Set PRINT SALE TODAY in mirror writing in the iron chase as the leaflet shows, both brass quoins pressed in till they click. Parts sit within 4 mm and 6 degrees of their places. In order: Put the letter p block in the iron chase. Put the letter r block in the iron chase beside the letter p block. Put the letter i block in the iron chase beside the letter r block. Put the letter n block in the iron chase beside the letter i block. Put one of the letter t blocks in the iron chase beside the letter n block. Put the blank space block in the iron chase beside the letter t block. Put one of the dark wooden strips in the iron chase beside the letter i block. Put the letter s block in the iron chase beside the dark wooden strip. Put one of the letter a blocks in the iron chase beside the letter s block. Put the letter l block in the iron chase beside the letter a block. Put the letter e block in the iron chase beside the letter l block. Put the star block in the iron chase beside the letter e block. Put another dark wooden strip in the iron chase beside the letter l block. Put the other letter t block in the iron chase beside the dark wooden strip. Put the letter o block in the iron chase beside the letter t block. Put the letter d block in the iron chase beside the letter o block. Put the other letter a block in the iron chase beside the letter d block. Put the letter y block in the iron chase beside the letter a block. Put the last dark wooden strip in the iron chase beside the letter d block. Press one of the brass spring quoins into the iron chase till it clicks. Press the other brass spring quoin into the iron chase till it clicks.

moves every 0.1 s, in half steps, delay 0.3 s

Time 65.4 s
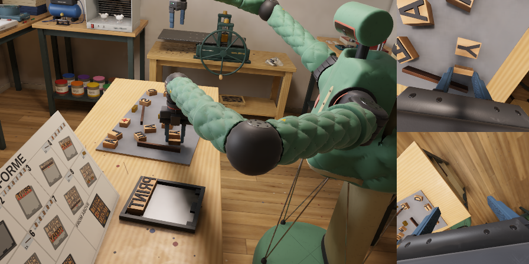C529 R482592703500600500540500591110e606563716 L490658514500600500600500500044e537589397

L500462496
L496440476500502500504
L491428451500504500500e526482475
L482442413500504500500e543496452
L476466384500506500500e557512439
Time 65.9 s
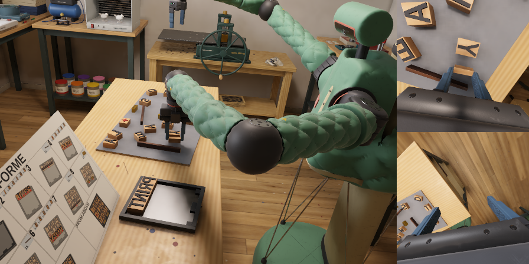C529 R482592703500600500540500591110e606563716 L490654514500600500600500500044e537587397

L474490367500506500500e563524435
L471496368500506500500e562522441
L470498370500506500500
L472498371498508499500
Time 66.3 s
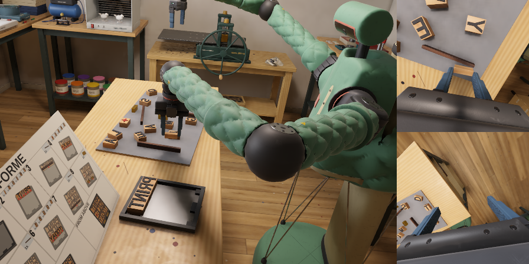C529 R482592703500600500540500591110e606563716 L487644498500600500600500496044e547586386

L471498368497508501500
L472498371499508502500e548518466
L471498372499506502500e543512472
L471500368500506500500
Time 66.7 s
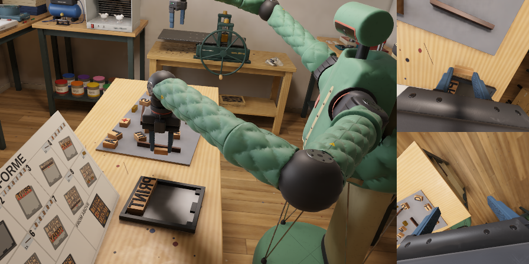C529 R482592703500600500540500591110e606563716 L481643474500600501600500492044e562592373

L474510376498506499500
L475518383497506501500
L479526405
L485526426499504502500
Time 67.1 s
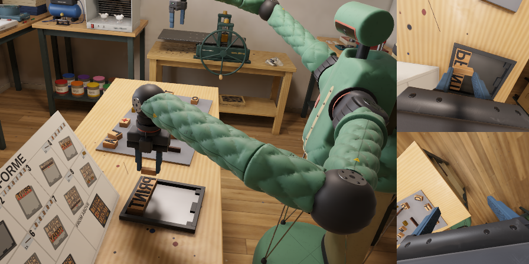C529 R482592702500600500540500591110e606563716 L474644443500600501599500486044e574596365

L489520450
L493514468e494496504
hold
L501498498
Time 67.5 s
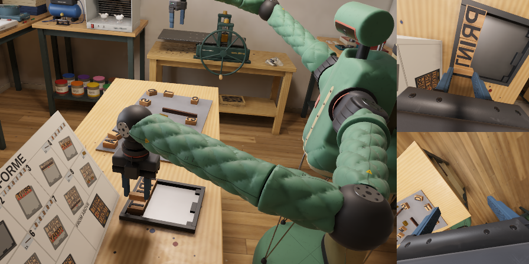C529 R482592702500600500540500591110e605563716 L469649422500600501598500483044e580601361

hold
hold
hold
hold
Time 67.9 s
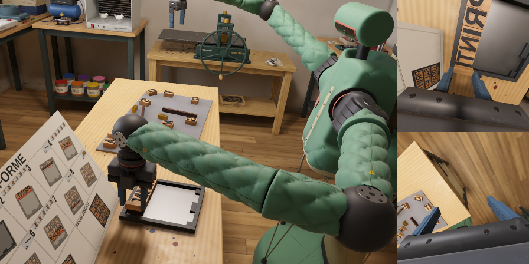C529 R482592702500600500540500591110e605563716 L468652417500600500598500482044e581601361

hold
L504494506
hold
hold
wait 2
